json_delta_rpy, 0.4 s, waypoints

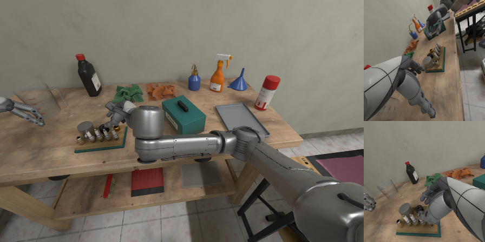R 563 193 294, 15 80 -58, 99 -16 5, 27, tips 15 29 134, 26 72 135, 7 72 136, -11 43 71. L 539 474 302, 0 0 -100, -58 82 0, 104, tips 9 10 133, 25 -112 135, 6 -113 135, -11 -113 131. Base. Head -8 42. Camera 138 -9 646, 73 -10 -67, -14 -99 0

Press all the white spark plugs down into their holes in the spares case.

{"right": {"position": {"x": 13.7, "y": 30.8, "z": 10.0}, "rotation": {"roll": -25.3, "pitch": 2.7, "yaw": 11.9}, "thumb": {"thumb_x": -0.3, "thumb_y": 0.0, "thumb_z": -0.1}, "index": {"index_x": 0.0, "index_y": -0.4, "index_z": 0.0}, "middle": {"middle_x": 0.0, "middle_y": -0.4, "middle_z": 0.0}, "ring": {"ring_x": 0.0, "ring_y": -0.2, "ring_z": -0.2}}, "left": {"position": {"x": -0.1, "y": 0.1, "z": 0.0}, "thumb": {"thumb_x": 0.0, "thumb_y": -0.1, "thumb_z": 0.0}, "middle": {"middle_x": 0.0, "middle_y": 0.1, "middle_z": 0.0}}, "base": {"forward": 0.0, "left": 0.1, "turn_left": 0.0}}
